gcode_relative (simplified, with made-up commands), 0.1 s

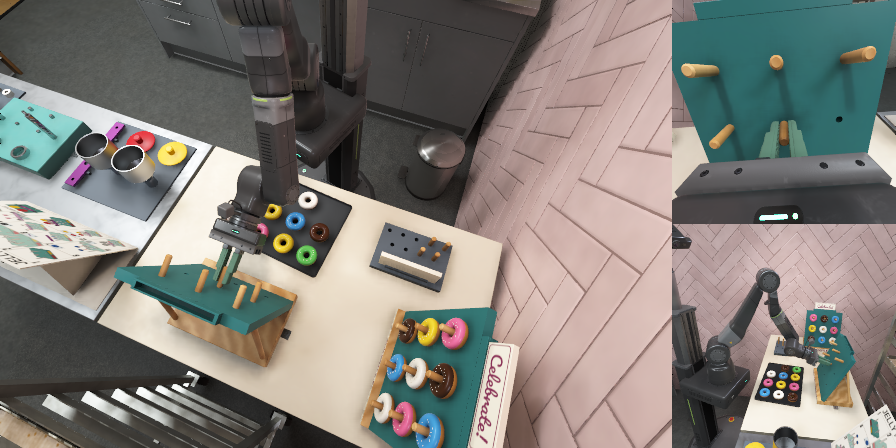R 602 229 180, 91 25 -33, 26 -96 0, 12. Base. Camera 597 552 888, -32 -26 -91, -60 80 -1

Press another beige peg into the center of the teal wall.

G91 G1 X0.5 Y0.5 Z-0.1 A0.0 B0.0 C0.0 S0.0
